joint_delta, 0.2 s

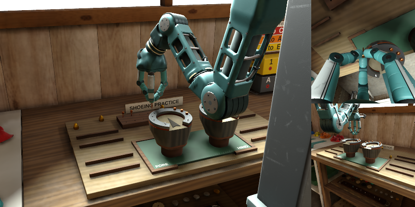R joints -9 9 122 15 -93 161, 447 87 1054, 2 0 -100, -83 -56 -1, 3, tips 0 -9 152, 9 5 152, -9 5 152. Torso joints 836. Base. Camera -417 442 1417, 85 -36 -38, -39 -92 0

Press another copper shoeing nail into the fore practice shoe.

R485467559500470508497t500512493i485491490m515492490 B500500500
